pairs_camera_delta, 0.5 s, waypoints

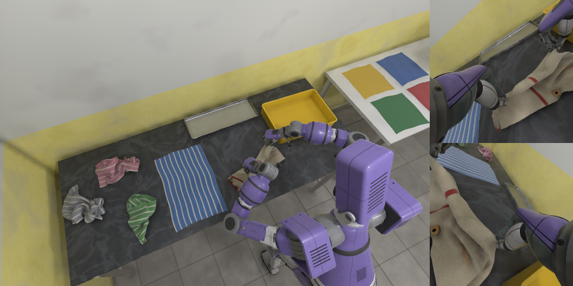R 324 3 1418, 0 49 87, -95 -29 16, 0, tips 13 38 125, 22 53 126, 1 51 126, -12 47 121. L 198 147 1272, 2 51 86, 57 70 -43, 0, tips 14 -38 125, 17 -50 125, 5 -49 125, -12 -47 122. Base. Camera 1308, 0 -49 -87

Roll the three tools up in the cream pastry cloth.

R: position x=+22 y=-15 z=-24 rotation rx=+0.0 ry=+6.2 rz=+11.4 thumb thumb_x=+7 thumb_y=+42 thumb_z=-22 index index_x=-4 index_y=-26 index_z=-13 middle middle_x=+4 middle_y=-13 middle_z=-7 ring ring_x=+0 ring_y=+0 ring_z=+0 | L: position x=-15 y=-28 z=-9 rotation rx=+1.2 ry=-0.5 rz=+0.2 thumb thumb_x=+4 thumb_y=-24 thumb_z=-10 index index_x=+2 index_y=+14 index_z=-6 middle middle_x=-1 middle_y=+4 middle_z=-2 ring ring_x=+0 ring_y=-1 ring_z=+0 | base forward=+0 left=+0 turn_left=+0.0
